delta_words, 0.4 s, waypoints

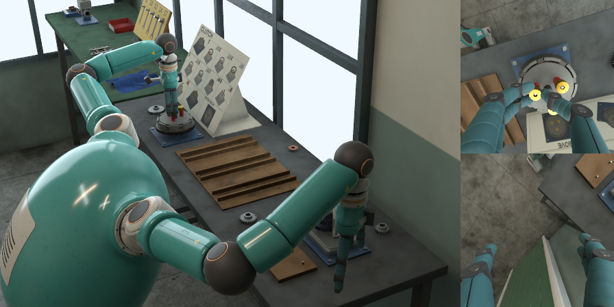R 203 845 1063, 0 100 1, 37 -1 93, 126, tips 0 -75 146, 12 74 147, -12 74 147. L -233 964 2057, 0 100 0, -11 0 99, 9, tips 0 13 145, 12 -12 146, -12 -14 146. Base. Camera 1070, -2 49 87, 100 4 0

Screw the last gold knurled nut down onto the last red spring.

R up 1 tipaway 0 L right 2 near 2 cw 51 close 9t500486493i500510496m500509497 B500500500
